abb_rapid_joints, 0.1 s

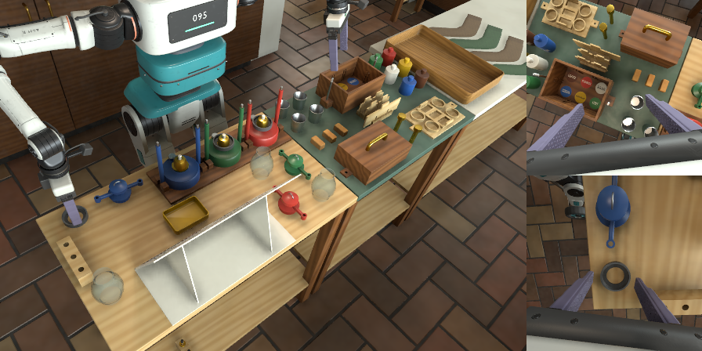R joints 74 103 -96 111 -94 69 -71, 280 -524 34, 0 0 -100, 98 -17 0, 86. L joints 112 96 -92 128 -93 100 -120, 345 443 229, 22 13 -97, 50 -87 0, 128. Torso joints 378. Base. Camera 1107 -633 1059, -45 47 -76, 63 77 10
T_ROB_R: MoveAbsJ [74.4,102.9,-96.1,111.0,-94.4,69.1,-71.2], vmax, fine, tool0;
T_ROB_R: g_MoveTo 85.7;
T_ROB_L: MoveAbsJ [112.3,95.8,-91.7,127.9,-92.6,100.4,-119.7], vmax, fine, tool0;
T_ROB_L: g_MoveTo 128.0;
Set_torso [378.0];
Set_base [0.0,0.0,0.0];

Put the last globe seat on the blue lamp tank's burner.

T_ROB_R: MoveAbsJ [73.5,101.8,-97.1,109.8,-94.9,67.2,-71.2], vmax, fine, tool0;
T_ROB_L: MoveAbsJ [112.3,95.8,-91.7,127.9,-92.6,100.5,-119.7], vmax, fine, tool0;
Set_base [-0.2,0.0,0.0];
